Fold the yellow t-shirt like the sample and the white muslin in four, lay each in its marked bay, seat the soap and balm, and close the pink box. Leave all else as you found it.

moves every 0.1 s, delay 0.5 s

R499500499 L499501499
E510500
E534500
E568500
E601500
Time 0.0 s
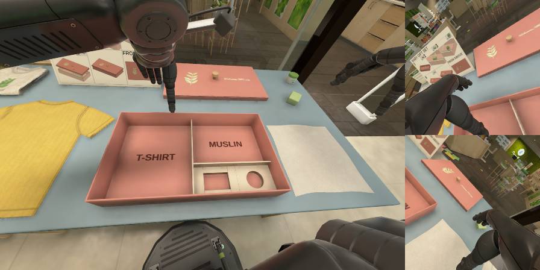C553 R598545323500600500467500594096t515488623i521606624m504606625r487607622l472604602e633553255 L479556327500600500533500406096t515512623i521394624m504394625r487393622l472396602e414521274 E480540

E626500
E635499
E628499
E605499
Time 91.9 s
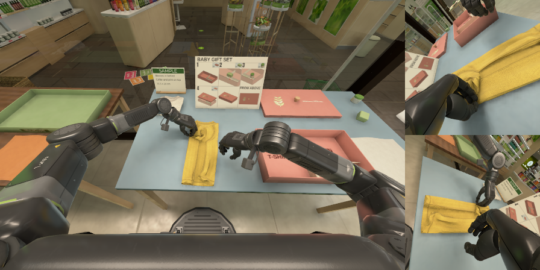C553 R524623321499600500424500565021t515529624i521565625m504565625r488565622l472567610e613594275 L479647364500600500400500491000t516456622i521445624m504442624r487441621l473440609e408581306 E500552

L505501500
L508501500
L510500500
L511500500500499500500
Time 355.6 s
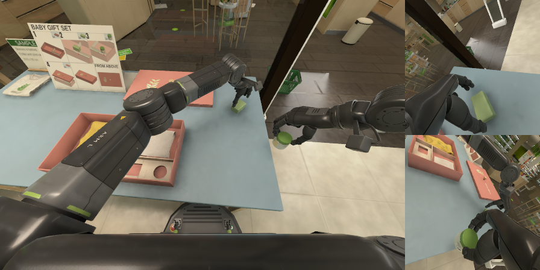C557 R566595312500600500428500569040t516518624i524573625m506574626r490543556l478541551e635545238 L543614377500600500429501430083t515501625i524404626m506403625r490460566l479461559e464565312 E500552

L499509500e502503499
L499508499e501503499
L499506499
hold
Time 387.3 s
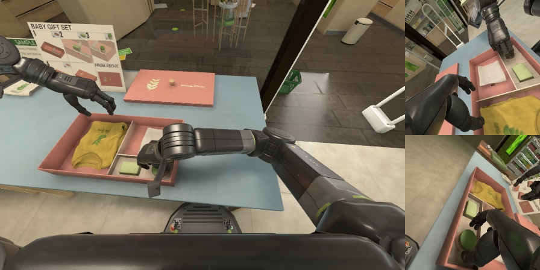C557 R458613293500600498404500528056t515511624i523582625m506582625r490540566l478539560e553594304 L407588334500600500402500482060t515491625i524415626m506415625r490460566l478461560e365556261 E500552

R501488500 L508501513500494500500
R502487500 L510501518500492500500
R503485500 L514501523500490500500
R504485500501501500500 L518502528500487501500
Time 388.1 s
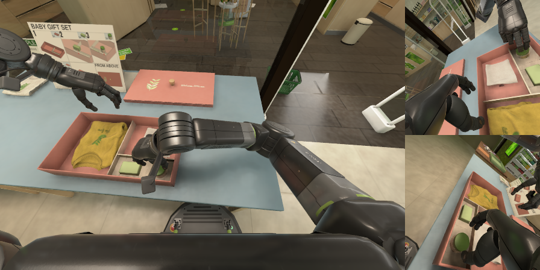C557 R459604293500600498404500528056t515511624i523582625m506582625r490540566l478539560e551589307 L412588343500600500405500469060t515491625i524415626m506415625r490460566l478461560e368557268 E500552

R508492502501502500500 L523503535501484501500e517497525
R510495503501502500500 L523504534501485501500
R515496504500503500500 L522505532501486500500
R520497505500504500500 L523505532501486500500
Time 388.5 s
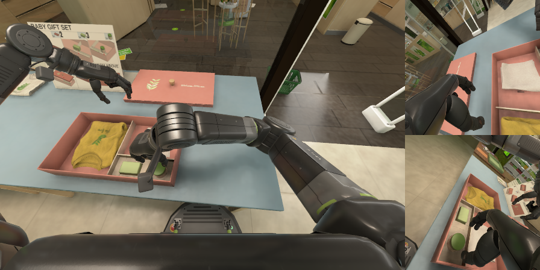C557 R460598293500600499404500529056t515511624i523582625m506582625r490540566l478539560e550586308 L418588354500600500412500453060t515491625i524415626m506415625r490460566l478461560e371558275 E500552

R526498507500505500500 L523506532501486500500
R530498508500506500500 L524506532501486501500
R534498510500507500500e537489501 L523507531500487501500
R536499510500507500500e542485500 L523507529501488500500
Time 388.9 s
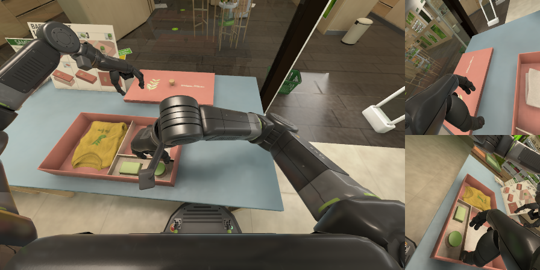C557 R463594295500600500405500532056t515511624i523582625m506582625r490540566l478539560e553584309 L428590370500600499425499434060t515491625i524415626m506415625r490460566l478461560e380558288 E500552

R537499511500507500500 L521508528501488500500
R536499510499507500500 L520508526501489500500
R533499509500506500500 L518508524501490501500
R531500509500506499500 L516508522501492501500
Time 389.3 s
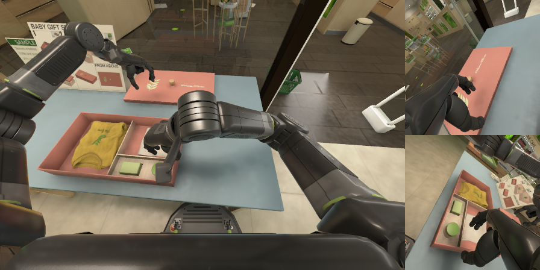C557 R472593297500600500407500537056t515511624i523582625m506582625r490540566l478539560e560584309 L436592381500600500437500422060t515491625i524415626m506415625r490460566l478461560e387559295 E500552

R528501508500505499500 L513508519501493500500
R526501507500505500500 L511508517500494500500
R524501506500504500500 L510508516500495500500
R522501506500504500500 L510508515501495500500
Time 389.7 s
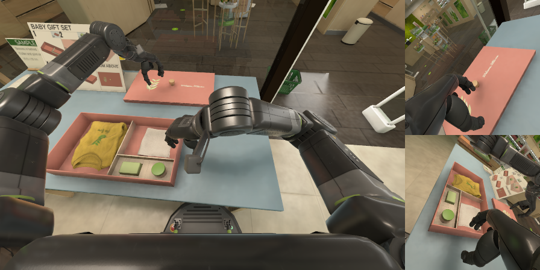C557 R487592302499600500412499547056t515511624i523582625m506582625r490540566l478539560e579581306 L445595394500600499452500412060t515491625i524415626m506415625r490460566l478461560e401558305 E500552

R521502506500503500500 L509508513501496500500
R520502506500503500500 L508508512501496500500
R519502505500503499500 L507507511500497500500
R517502505500503500500 L506508510500497501500
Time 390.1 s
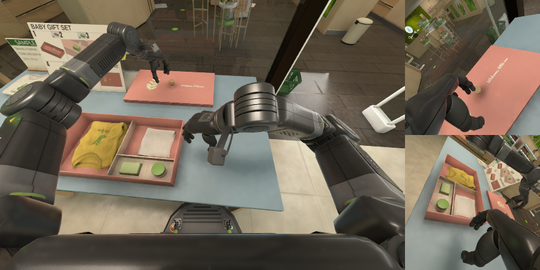C557 R498592305499600500415499553056t515511624i523582625m506582625r490540566l478539560e589581301 L450598402500600499460499408060t515491625i524415626m506415625r490460566l478461560e410558310 E500552

R516503504500503500500 L505508508
R515502504500503500500 L504507507501498500500
R514502503 L503506506501498500500
R512502503500502500500 L503506505
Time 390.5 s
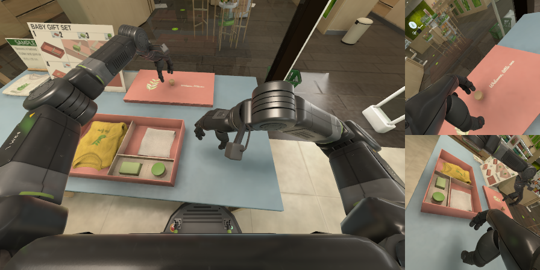C557 R505592308499600500418500557056t515511624i523582625m506582625r490540566l478539560e596581298 L453601407500600500465500406060t515491625i524415626m506415625r490460566l478461560e416559312 E500552

R508502502 L502504503
hold
hold
hold
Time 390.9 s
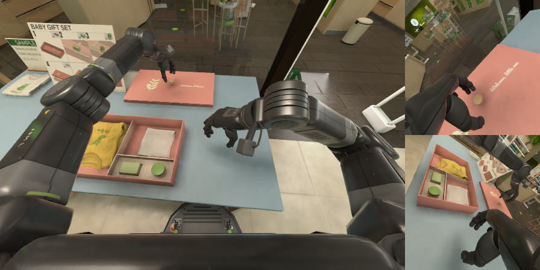C557 R512593310499600500420500560056t515511624i523582625m506582625r490540566l478539560e602580293 L455604410500600500468500405060t515491625i524415626m506415625r490460566l478461560e423559314 E500552

hold
hold
R499500498
L499500499
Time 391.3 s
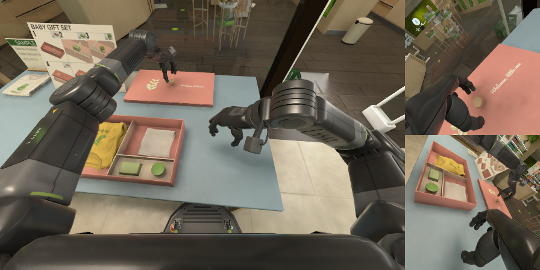C557 R515593311499600500421500561056t515511624i523582625m506582625r490540566l478539560e605580290 L456605412500600500469500405060t515491625i524415626m506415625r490460566l478461560e427559315 E500552

hold
hold
hold
L500502500500499500500t500496500i500504500m500504500
L500504502500498500500t500492500i500503500r500500499
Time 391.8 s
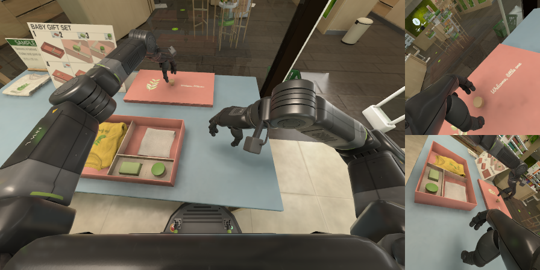C557 R515593311499600500421500562056t515511624i523582625m506582625r490540566l478539560e605580290 L456605412500600500469500405060t515491625i524415626m506415625r490460566l478461560e427559315 E500552

L500506503500497500500t500499500i500501500m500502500r499500500
L499506504500497500500t500496500i500503500m500503500r499500500
L499507503500497500500t500501500i500502500m500501500r500500501
L499508504500497499500i500501500r501500500
L500509504501497499500
L500509504501497500500
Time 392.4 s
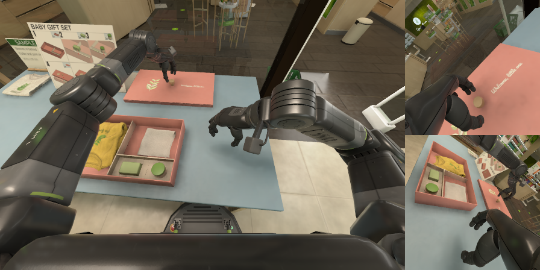C557 R515593311499600500421500562056t515511624i523582625m506582625r490540566l478539560e605580291 L456606413500600500471500404052t515486625i524418626m506419625r490460566l478461560e429559315 E500552

L499510503500497500500
L499510503500497500500
L499509502
L499509501501498501500
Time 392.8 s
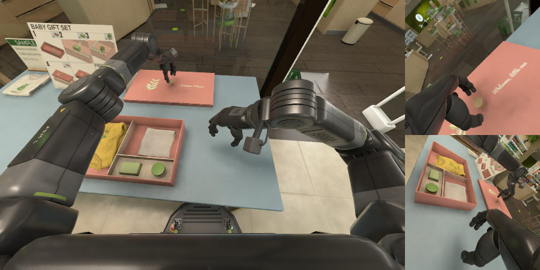C557 R515593311499600500421500562056t515511624i523582625m506582625r490540566l478539560e605580291 L455609415501600500474500403051t515486625i524420626m506420625r490460566l478461560e433559315 E500552

L500509500
L500509498
L500508498
L499507498
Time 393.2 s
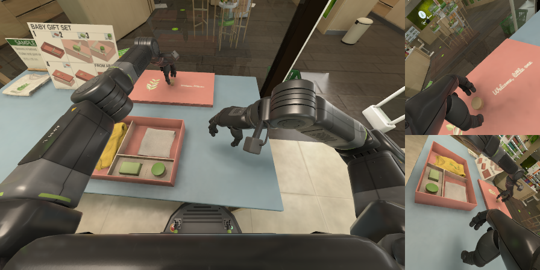C557 R515593311499600500421500562056t515511624i523582625m506582625r490540566l478539560e605580291 L455612416501600500478500402052t515486625i524420626m506420625r491460566l478461560e438559316 E500552

L500505499
L500502499
Le511495501
hold
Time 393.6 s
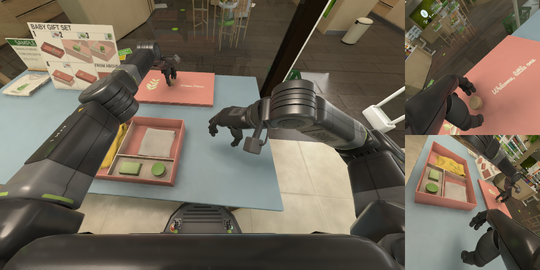C557 R515593311499600500421500561056t515511624i523582625m506582625r490540566l478539560e605580290 L455615416500600500480500402052t515486625i524420626m506420625r491460566l478461560e440560316 E500552

hold
hold
Lt500495500i500505500m500505500
hold
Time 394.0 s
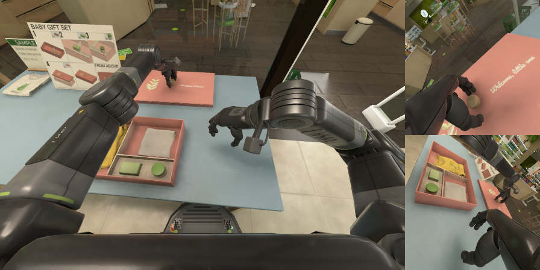C557 R515593311499600500421500561056t515511624i523582625m506582625r490540566l478539560e605580290 L455617416500600500480500402052t515486625i524420626m506420625r491460566l478461560e440561316 E500552

Li500505500m500505500
Lt500496500i500506500m500505500
Lt500496500i500506500m500505500
Lt500496500i500506500m500505500
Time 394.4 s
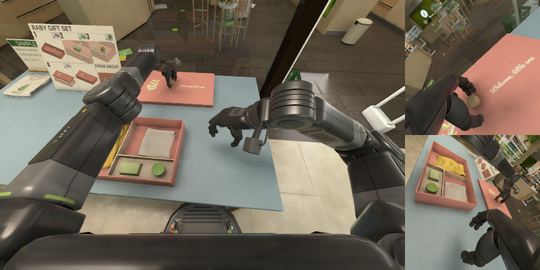C557 R515594311499600500421500561056t515511624i523582625m506582625r490540566l478539560e605580290 L455618416500600500480500402052t515486625i524420626m506420625r491460566l478461560e443561316 E500552

Lt500495500i500506500m500505500
Lt500495500i500506500m500501500
Lt500495500i500501500m500499500
Lt500498500
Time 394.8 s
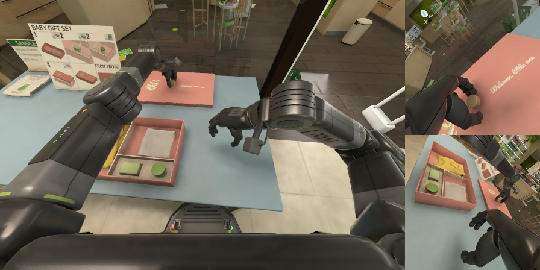C557 R515594311499600500421500562056t515511624i523582625m506582625r490540566l478539560e605580290 L455618416500600500480500402040t515481625i524426626m506426625r491460566l478461560e443561316 E500552

Lt500492498i499506498m500505498r500500499l501500499
Lt501487496i499510497m500509497r500500497l501500497
Li499509498
Lt501485496i499509498m500507498r500500497l501500497
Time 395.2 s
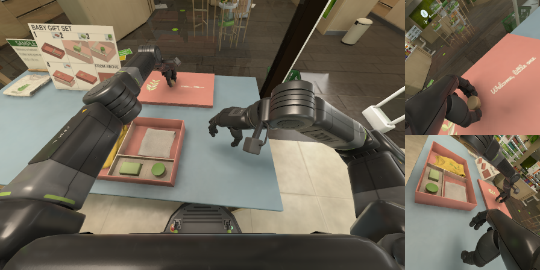C557 R515594311499600500421500562056t515511624i523582625m506582625r490540566l478539560e605580290 L455618416500600500480500402028t515476625i524433626m506431626r491460566l478461560e443561316 E500552

R500501499 Lt501482495i498510498m500508498r500500497
Lt502480494i498511497l500500498
Lt502479494i498512497m499509497r499500497l500500498
Ll500500498
Lt502478493i498512496m500510496r500499497l500499498
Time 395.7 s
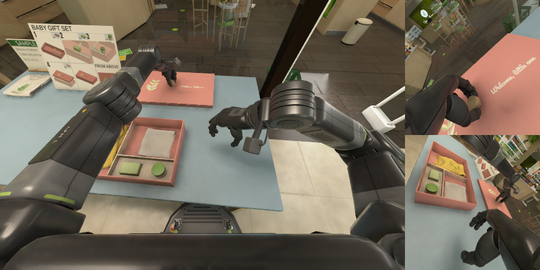C557 R515594311499600500421500561056t515511624i523582625m506582625r490540566l478539560e605580290 L455618416500600500480500402025t515474624i524435625m506433625r491460564l479461557e443561316 E500552

Ll500499498
Lt502477493i498512496r500499498
Lt503476492r499499499l500499499
Li498513496m499510496r499499499
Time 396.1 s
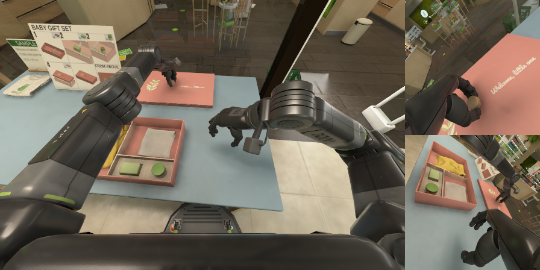C557 R515594311499600500421500561056t515511624i523582625m506582625r490540566l478539560e605580290 L455618416500600501480501402024t515473624i524435626m506433625r490460560l479461554e442561316 E500552

L500498499t503475492m499511496r500499499l500499499
L500495499r500499499l500499499e496498502
L500491500t503474491i498514496r500498499e491498501
L499489499t503473490i497515495m500512495e484498502
L500489497t503472490e479499501
L499487496e479498499
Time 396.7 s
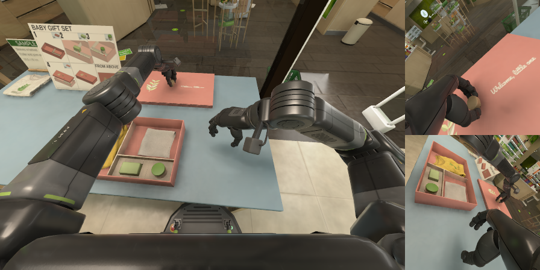C557 R515594311499600500421500562056t515511624i523582625m506582625r490540566l478539560e605580290 L455618416500600500480500402024t515473624i524436626m506434625r490458557l478459551e442561316 E500552

L500486494500500499500e479497500
L500486493
L499487491
L499486491
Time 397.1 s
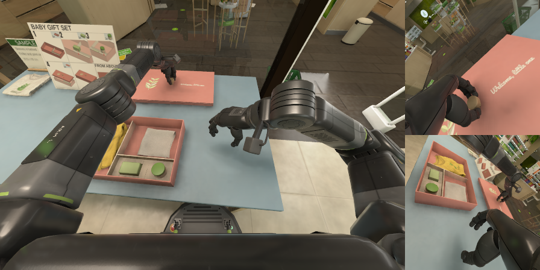C557 R515593311499600500421500562056t515511624i523582625m506582625r490540566l478539560e605580290 L455614416500600500480500402023t515473624i524435626m506434625r490457556l478458551e439560316 E500552

L499487490
L500488489
L499489489
L499490488499501500500
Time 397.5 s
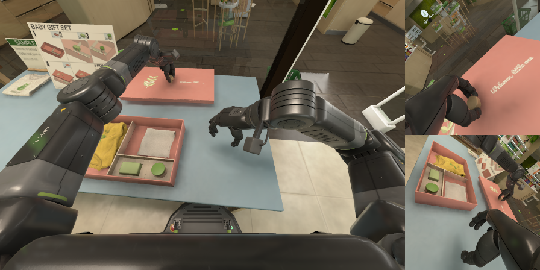C557 R515593311499600500421500561056t515511624i523582625m506582625r490540566l478539560e605580290 L455609414500600500480500402023t516473624i524435626m506434625r490457556l478458551e430559315 E500552

L498490488
L498491487
L498491488
L498493487
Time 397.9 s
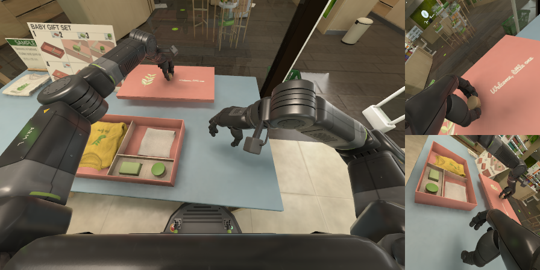C557 R515593311499600500421500561056t515511624i523582625m506582625r490540566l478539560e605580290 L455604410501600501480501402023t516473624i524435626m506434625r490457556l478458551e422558314 E500552

L498494488
L499495488
L499495489
L499496490
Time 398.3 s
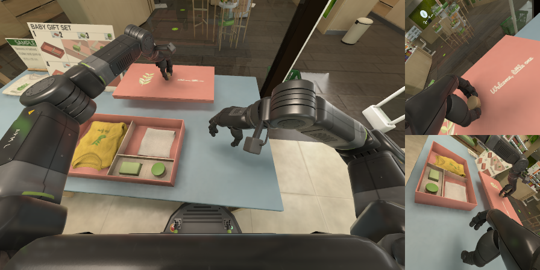C557 R515593311499600500421500561056t515511624i523582625m506582625r490540566l478539560e605580290 L454600406500600500479500402023t516473624i524435626m506434625r490457556l478458551e416557312 E500552

L498497492
hold
hold
hold
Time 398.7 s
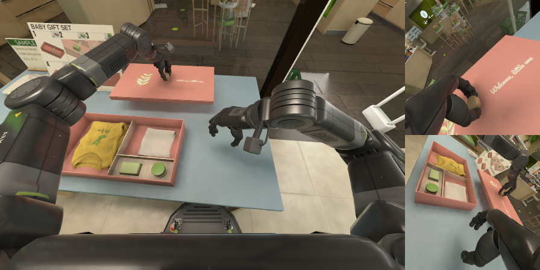C557 R515593311499600500421500561056t515511624i523582625m506582625r490540566l478539560e605580290 L453598401500600500479500402023t516473624i524435626m506434625r490457556l478458551e409556309 E500552

L500499494
L500498489
L499498485t502473490
L499498484
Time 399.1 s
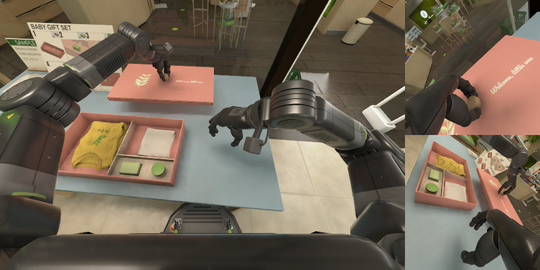C557 R515593311499600500421500562056t515511624i523582625m506582625r490540566l478539560e605580290 L453597399500600500479500402023t516473624i524435626m506434625r490457556l478458551e407556308 E500552

L499499484500500499500e485497492
L499498483501501499500
L499498482
L498497481
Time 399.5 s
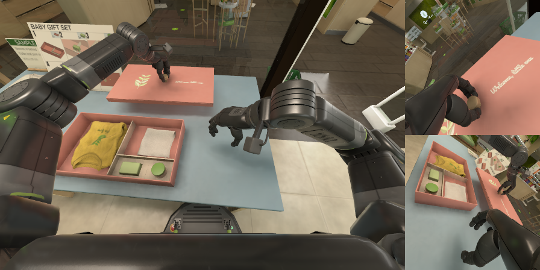C557 R515593311499600500421500561056t515511624i523582625m506582625r490540566l478539560e605580290 L453597396500600500479500402023t516473624i524435626m506434625r490457556l478458551e404556307 E500552

L498498480
L499498479
L498499477
L498499477
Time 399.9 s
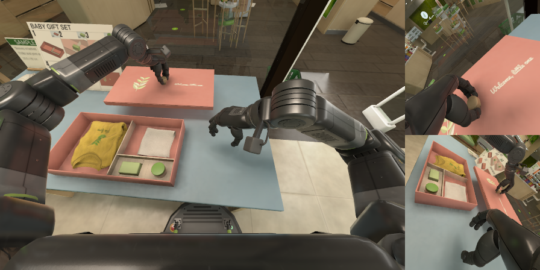C557 R515593310499600500421500562056t515511624i523582625m506582625r490540566l478539560e605580290 L453596391501600501478501402023t515473624i524435626m506434625r490457556l478458551e400556304 E500552

L497499476500501499500
L497499476
L496500475
L496500475
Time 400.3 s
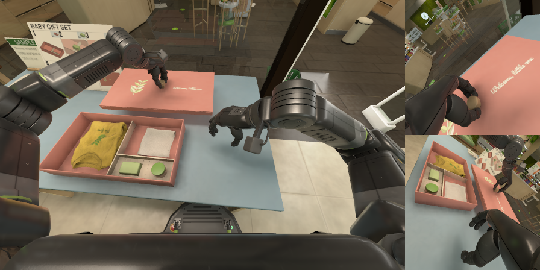C557 R515593311499600500421500561056t515511624i523582625m506582625r490540566l478539560e605580290 L452595382501600501478501402023t515473624i524435626m506434625r490457556l478458551e392556300 E500552

L495500475e486496486
L495499475499501500500
L494499475
L493500475
